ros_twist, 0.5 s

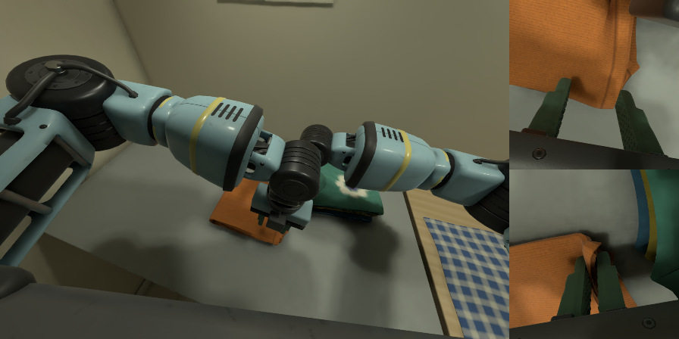R 494 -47 822, 1 21 -98, -24 -95 -21, 8. L 383 -18 863, 3 9 -100, -24 -97 -9, 46. Base. Head 6 49. Camera 207 8 1262, 66 7 -75, 10 -99 0

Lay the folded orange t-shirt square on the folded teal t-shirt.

right_twist: {linear: {x: 0.000, y: 0.000, z: 0.000}, angular: {x: 0.00, y: 0.00, z: 0.00}}
right_gripper: {position: 0.007}
left_twist: {linear: {x: 0.001, y: 0.004, z: -0.051}, angular: {x: -0.05, y: 0.00, z: 0.00}}
left_gripper: {position: 0.046}
cmd_vel: {linear: {x: 0.000, y: 0.000}, angular: {z: 0.000}}
head: {pan: 0.00, tilt: 0.00}
